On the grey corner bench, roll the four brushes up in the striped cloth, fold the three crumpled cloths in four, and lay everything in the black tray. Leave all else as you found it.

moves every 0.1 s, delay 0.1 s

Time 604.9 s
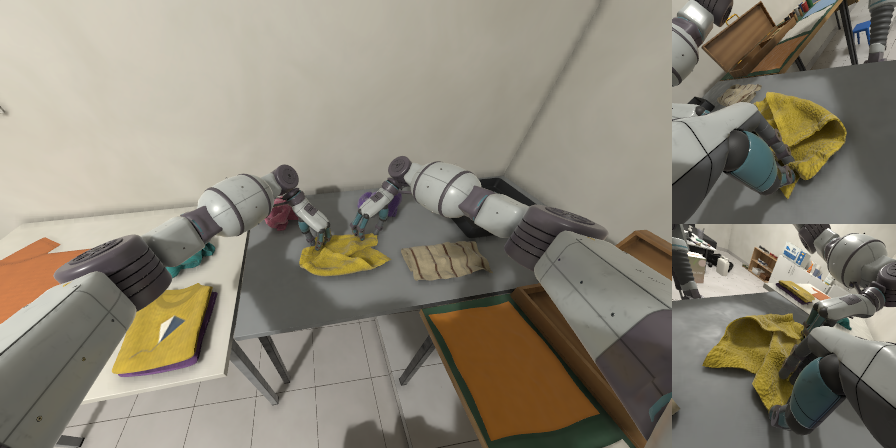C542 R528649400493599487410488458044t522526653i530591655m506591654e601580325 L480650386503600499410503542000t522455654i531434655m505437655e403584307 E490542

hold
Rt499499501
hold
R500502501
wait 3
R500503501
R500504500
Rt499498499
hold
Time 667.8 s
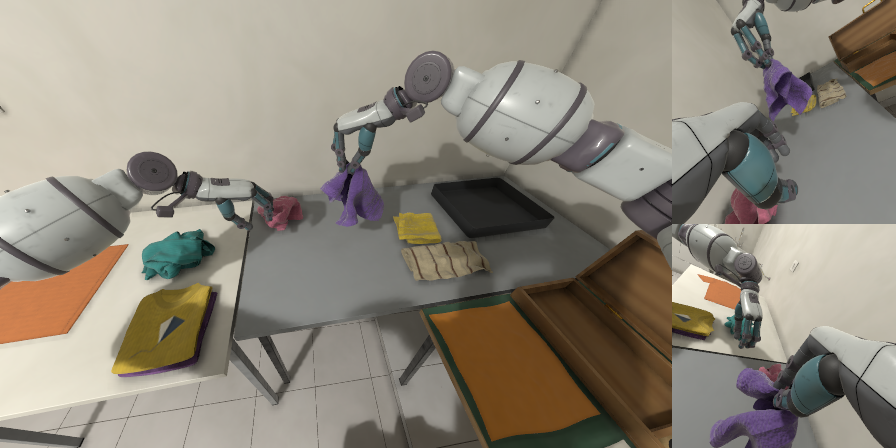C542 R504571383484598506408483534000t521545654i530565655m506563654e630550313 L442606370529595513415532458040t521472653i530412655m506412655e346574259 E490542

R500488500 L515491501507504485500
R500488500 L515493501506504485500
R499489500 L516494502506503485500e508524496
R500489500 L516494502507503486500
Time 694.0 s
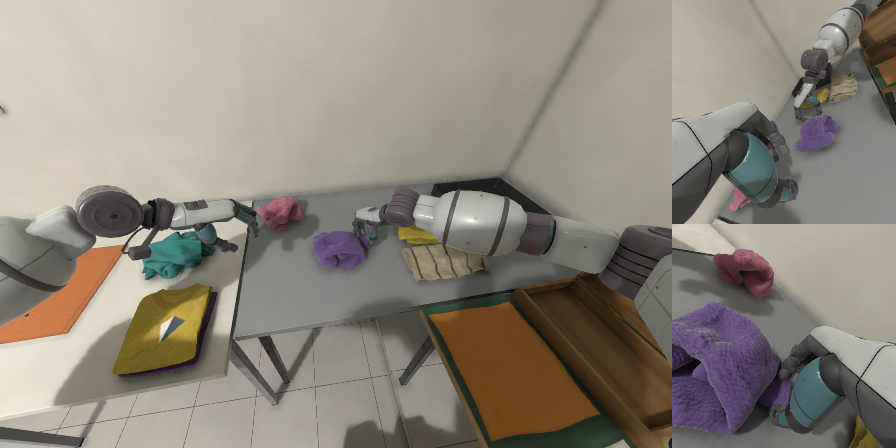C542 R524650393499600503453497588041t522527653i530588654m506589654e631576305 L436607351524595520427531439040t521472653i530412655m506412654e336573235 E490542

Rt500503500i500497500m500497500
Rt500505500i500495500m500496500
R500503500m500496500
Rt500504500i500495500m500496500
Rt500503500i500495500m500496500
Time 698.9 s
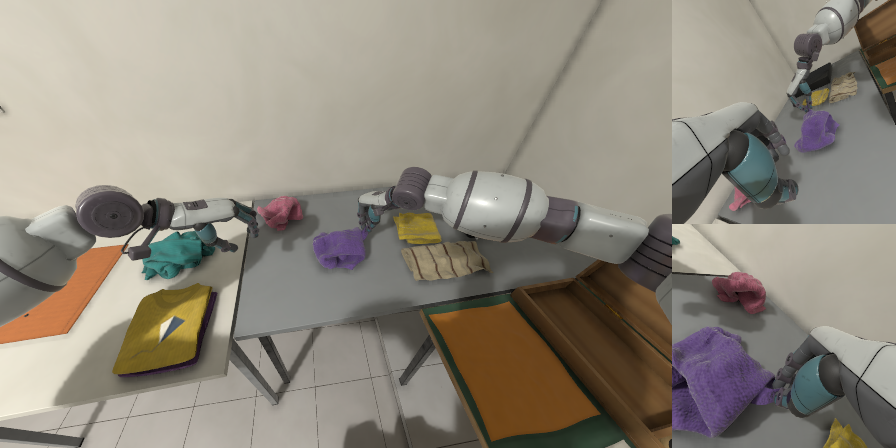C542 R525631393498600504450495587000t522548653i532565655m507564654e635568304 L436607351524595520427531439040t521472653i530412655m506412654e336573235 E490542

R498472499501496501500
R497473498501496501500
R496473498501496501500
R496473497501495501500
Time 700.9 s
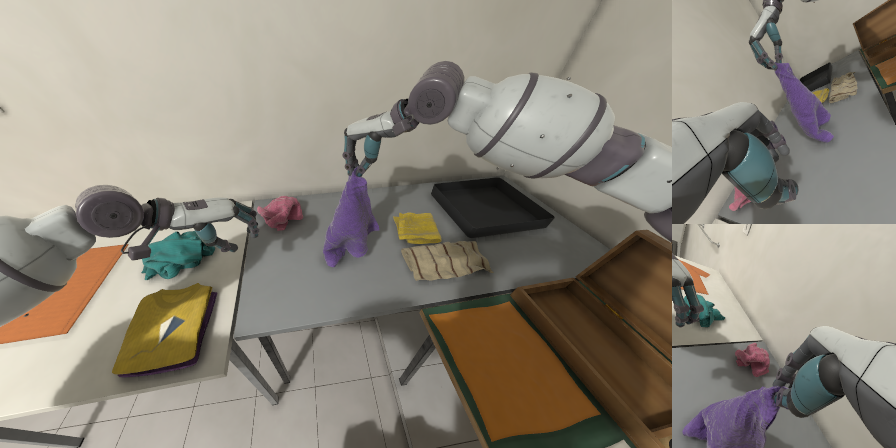C542 R510573386486598511425483564000t522548653i533566655m507564654e634550309 L436607351524595520427531439040t521472653i530412655m506412654e336573235 E490542

R491474496502494502500e498491503
R492474497502495502500
R492474497501495503500
R491474496501494503500
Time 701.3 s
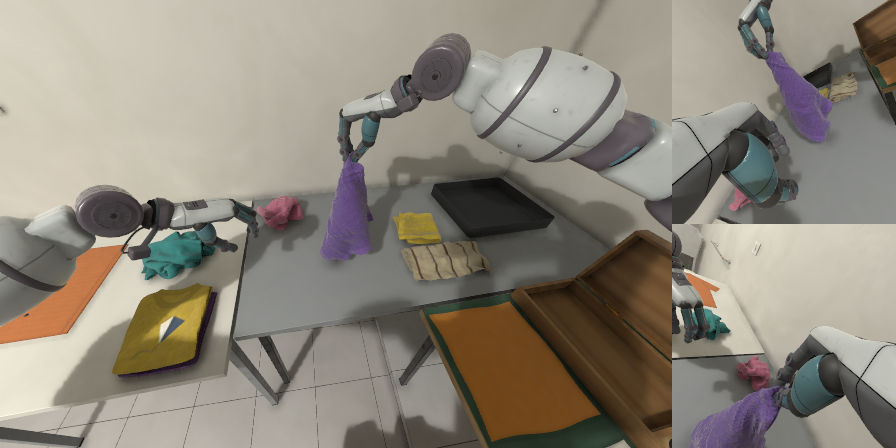C542 R507563384483598512421479558000t522548653i533566655m507564654e633547310 L436607351524595520427531439040t521472653i530412655m506412654e336573235 E490542

R491475497501494502500
R492478497501495502500
R493481497501496502500
R495485498501497501500
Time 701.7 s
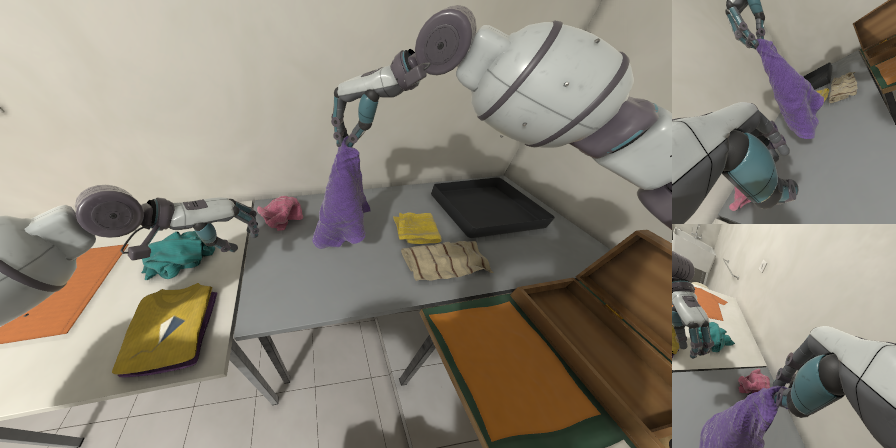C542 R503553383479597512418475551000t522548653i533566655m507564654e631545312 L436607351524595520427531439040t521472653i530412655m506412654e336573235 E490542

R497490499501498501500
R498495499
R500498500
R500499500e500496500
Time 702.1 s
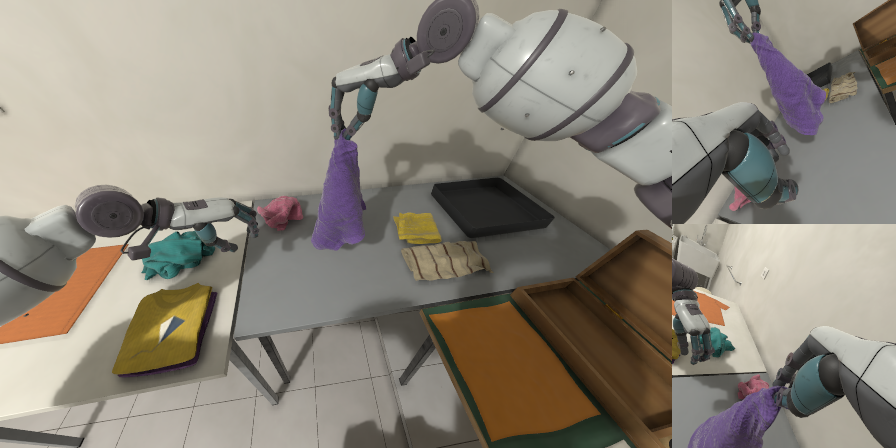C542 R502550382477597513417474549000t522548653i533566655m507564654e630544313 L436607351524595520427531439040t521472653i530412655m506412654e336573235 E490542

hold
hold
hold
hold
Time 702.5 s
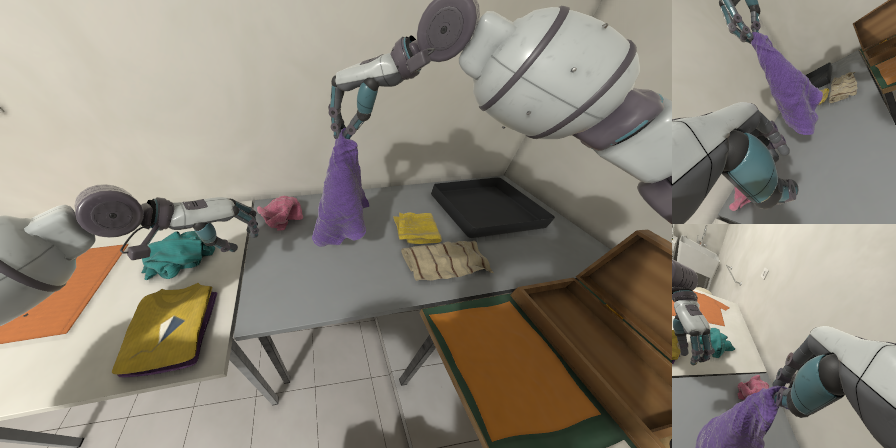C542 R502549382477597513417474549000t522548653i533566655m507564654e630543313 L436606351524595520427531439040t521472653i530412655m506412654e336573235 E490542

hold
hold
hold
hold
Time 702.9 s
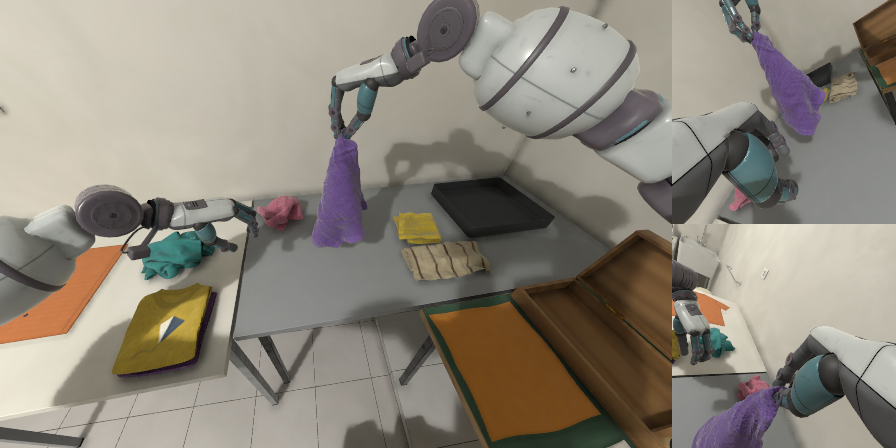C542 R502549382477597513417474549000t522548653i533566655m507564654e630543313 L436607351524595520427531439040t521472653i530412655m506412654e336573235 E490542

hold
hold
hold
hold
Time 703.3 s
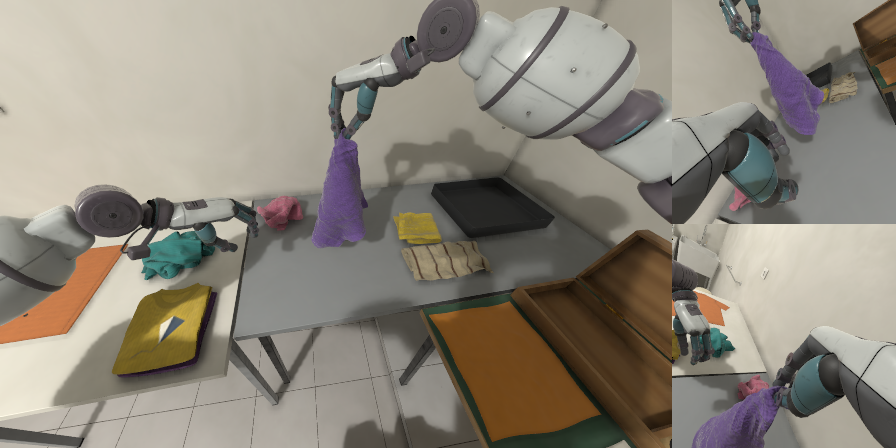C542 R502549382477597513417474549000t522548653i533566655m507564654e630543313 L436607351524595520427531439040t521472653i530412655m506412654e336573235 E490542

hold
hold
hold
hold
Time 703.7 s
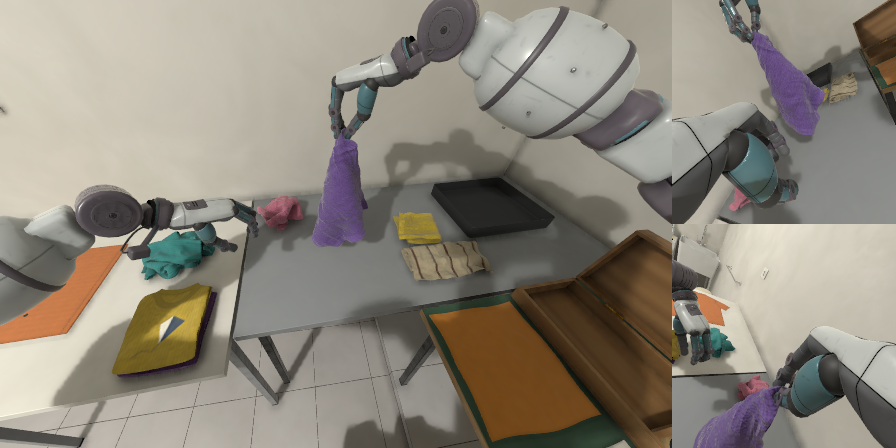C542 R502549382477597513417474549000t522548653i533566655m507564654e630543313 L436607351524595520427531439040t521472653i530412655m506412654e336573235 E490542

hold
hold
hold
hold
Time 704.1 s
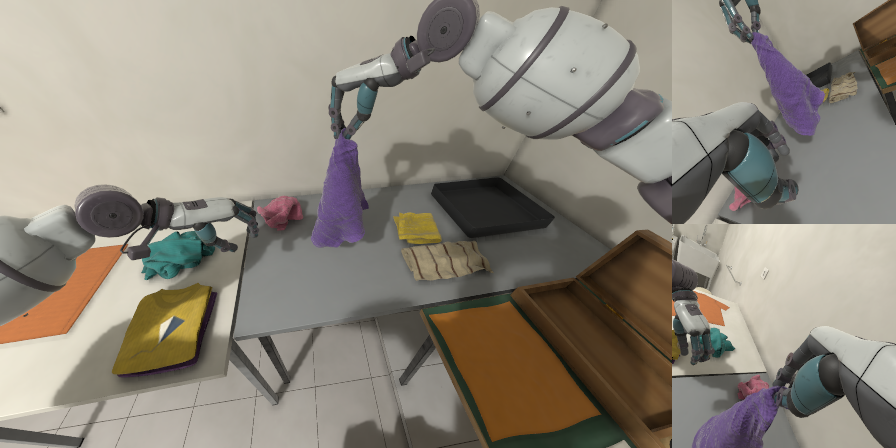C542 R502549382477597513417474549000t522548653i533566655m507564654e630543313 L436607351524595520427531439040t521472653i530412655m506412654e336573235 E490542

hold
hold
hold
R498501510500496499500
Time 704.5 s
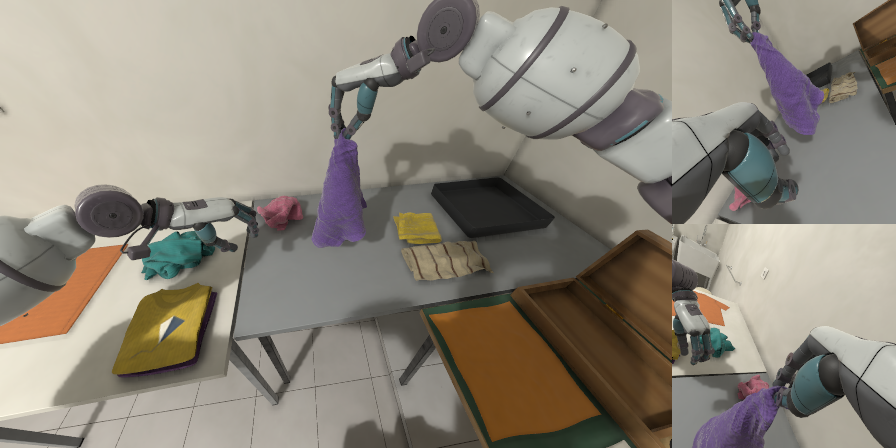C542 R502549382477597513417474549000t522548653i533566655m507564654e630543313 L436607351524595520427531439040t521472653i530412655m506412654e336573235 E490542

R495501522500492499500
R492504534499488498500
R490506540499485498500
R490508540500484498500e464503524
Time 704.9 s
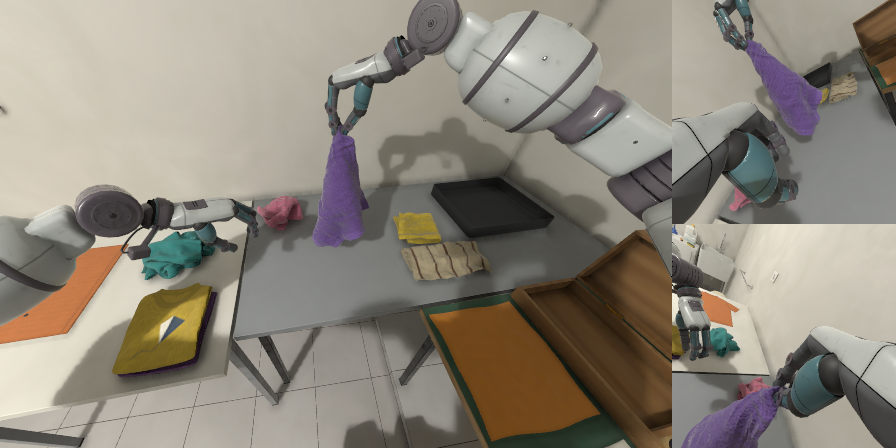C542 R500550393478597509410476537000t522548653i533566655m507564654e623545318 L436606351524595520427531439040t521472653i530412655m506412654e336573235 E490542

R491510536500483497500
R493511530500483497500
R493513525500484497500
R494515519500484497500
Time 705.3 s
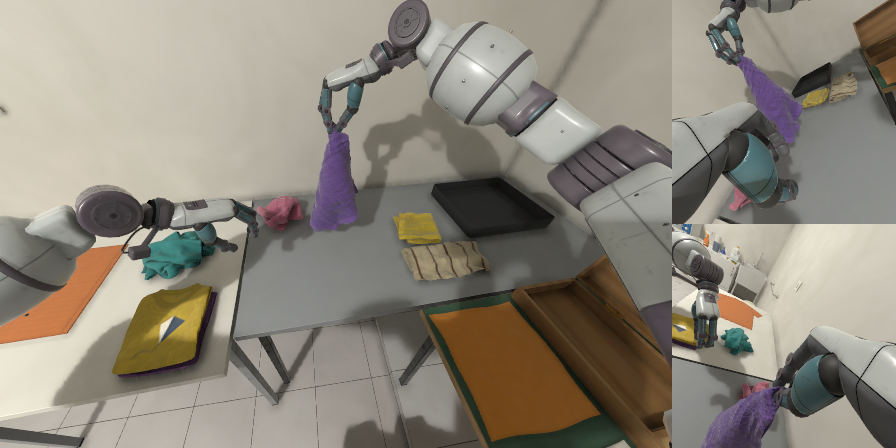C542 R496555407480598503403479514000t522548653i533566655m507564654e607547329 L436607351524595520427531439040t521472653i530412655m506412654e336573235 E490542

R494517513500484497500
R495519507500487498500
R496521502500490498500
R498526498501493497500e494506502
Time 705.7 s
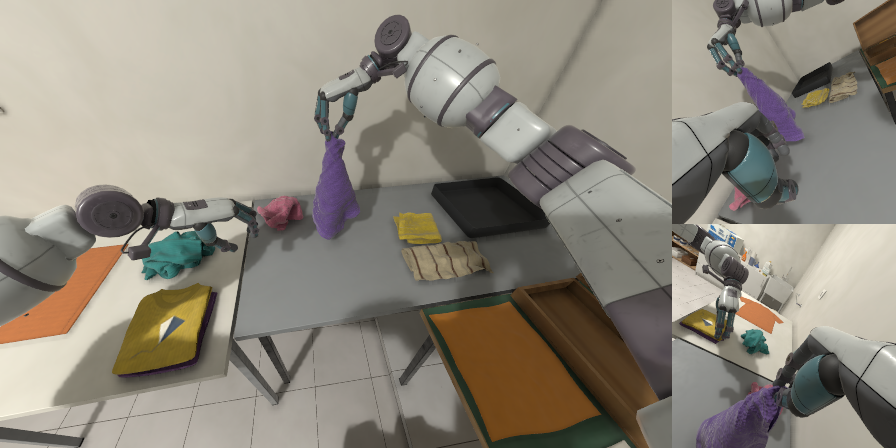C542 R494562411482598499402482493000t522548653i533566655m507564654e594548334 L436607351524595520427531439040t521472653i530412655m506412654e336573235 E490542

R499531495501496497500e501509499
R499531493500498497500e504512497
R499530492500498498500e505513497
R500528489500498498500
